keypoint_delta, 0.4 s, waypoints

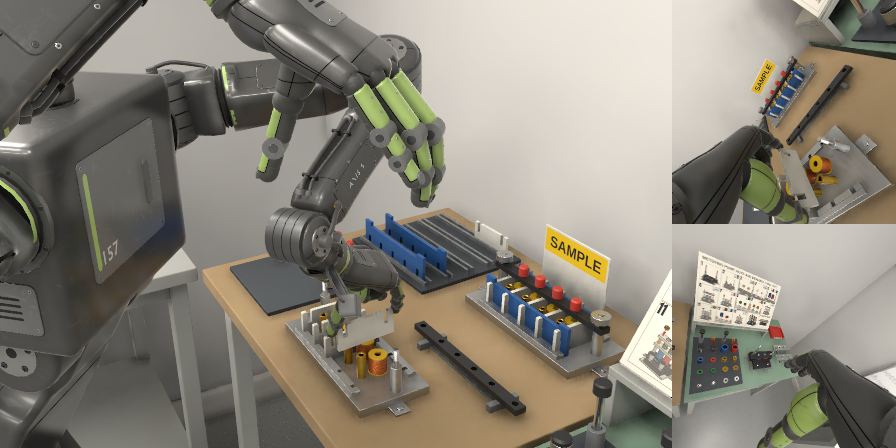R 0 208 523, 0 100 0, 96 0 -27, 96, tips 15 -12 123, 21 106 124, 4 106 125, -13 107 122, -28 104 102. L 25 594 940, -9 93 35, -89 8 -45, 61, tips 14 6 125, 15 -96 126, 6 -45 64, -10 -42 58, -22 -41 52. Base. Camera 1542, -1 43 90, 100 3 0

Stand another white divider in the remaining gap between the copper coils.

R500500500500501499500500499t500500500 L500511499514499506487501493t500495501i500506501m500500500r500501501l501501501 B500500499
